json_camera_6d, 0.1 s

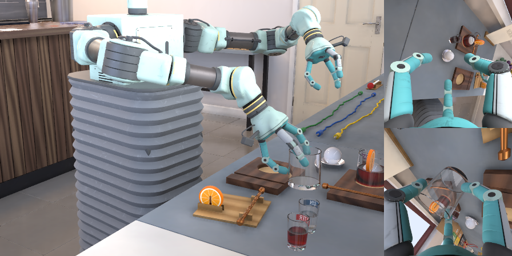R 254 80 1163, 60 80 2, -11 6 99, 77, tips 0 -53 148, 32 18 147, -42 26 147. L 436 -146 1492, 25 90 -36, 31 -42 -85, 70, tips 0 43 147, 37 -21 147, -37 -21 147. Base. Camera 1249, 0 -96 -27
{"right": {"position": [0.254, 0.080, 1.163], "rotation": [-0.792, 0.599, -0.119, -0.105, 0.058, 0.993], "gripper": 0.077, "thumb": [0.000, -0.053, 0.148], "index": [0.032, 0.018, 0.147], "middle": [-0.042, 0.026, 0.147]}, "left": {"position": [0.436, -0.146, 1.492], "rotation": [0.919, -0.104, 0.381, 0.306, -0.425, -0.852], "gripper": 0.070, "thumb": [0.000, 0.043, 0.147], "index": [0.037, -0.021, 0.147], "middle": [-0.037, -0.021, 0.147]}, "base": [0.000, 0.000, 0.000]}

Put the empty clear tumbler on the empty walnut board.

{"right": {"position": [0.232, 0.055, 1.238], "rotation": [-0.657, 0.665, -0.356, -0.411, 0.080, 0.908], "gripper": 0.062, "thumb": [0.000, -0.048, 0.148], "index": [0.032, 0.019, 0.147], "middle": [-0.035, 0.013, 0.145]}, "left": {"position": [0.437, -0.146, 1.493], "rotation": [0.919, -0.105, 0.381, 0.306, -0.423, -0.853], "gripper": 0.070, "thumb": [0.000, 0.043, 0.147], "index": [0.038, -0.021, 0.147], "middle": [-0.038, -0.021, 0.147]}, "base": [0.000, 0.000, 0.000]}
